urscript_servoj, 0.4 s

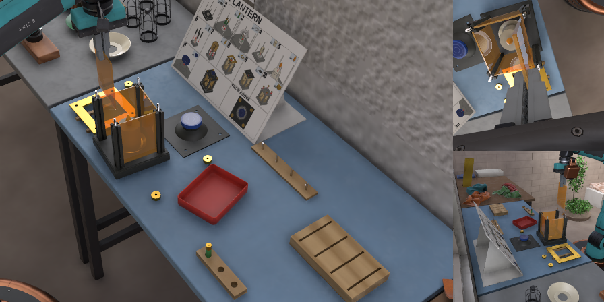R joints 14 -9 86 0 102 -73, 530 -115 1173, 1 0 -100, -86 51 0, 3. Base. Camera -427 -956 2105, 63 33 -70, 50 -86 4
servoj([0.2420, -0.1518, 1.5029, 0.0039, 1.7826, -1.2734])
rq_move(248)
set_base([0.000, 0.000, 0.0000])

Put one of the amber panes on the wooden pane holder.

servoj([0.4241, -0.0909, 1.4490, 0.0002, 1.7806, -1.1637])
rq_move(255)
set_base([0.000, 0.000, -0.0001])
